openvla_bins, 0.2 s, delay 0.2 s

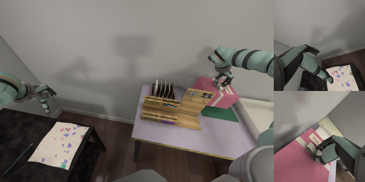R 494 -42 621, -4 69 72, 98 16 -10, 18, tips 13 23 104, 18 54 105, 3 55 105. L -367 46 440, -4 70 72, 31 69 -65, 81, tips 13 10 103, 18 -89 104, 3 -89 105. Base. Camera 577, 4 -69 -72

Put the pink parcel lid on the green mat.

140 144 138 128 128 128 11 128 128 128 128 128 128 128 128 128 128 128 128 128 128 128 255 128 128 128 128 128 128 128 128 128 128 128 128
